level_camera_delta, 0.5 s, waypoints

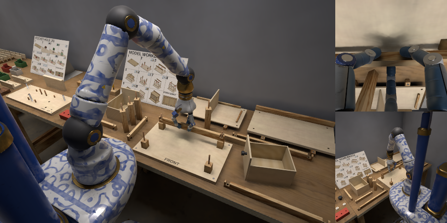R 55 619 785, 1 100 -2, -47 2 88, 34, tips 0 -29 147, 25 12 147, -16 9 146. Base. Camera 697, -3 56 83, 100 5 0

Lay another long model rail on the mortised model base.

R499481498500500500493t500508499i492498498m501499498 B500500500
